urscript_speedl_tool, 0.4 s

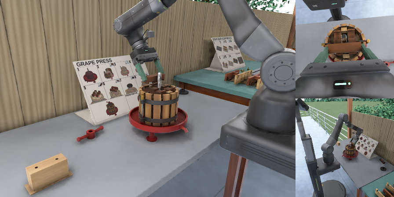R 27 212 867, 41 81 -42, -71 0 -70, 97. Base. Camera 440, 1 34 94, 100 -2 0

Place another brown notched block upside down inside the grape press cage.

speedl(in_tool([-0.010, -0.001, 0.017, 0.00, 0.00, 0.00]), a=5)
rq_move(53)
set_base([0.000, 0.000, 0.000])
